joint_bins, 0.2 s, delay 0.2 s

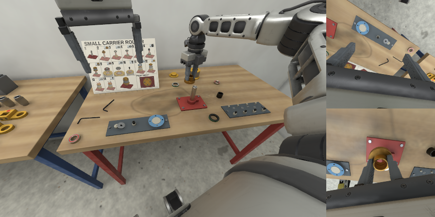R joints 117 54 -121 76 107 -86 15, 503 -387 152, 0 0 -100, 4 -100 0, 30. L joints 127 1 -95 71 126 -98 70, 400 -53 321, 0 0 -100, 0 100 0, 110. Torso joints 365. Base. Camera 113 -37 422, 64 -32 -70, -45 -89 0

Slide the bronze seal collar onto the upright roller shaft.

128 128 128 128 128 128 128 1 128 128 128 128 128 128 128 255 128 128 128 128
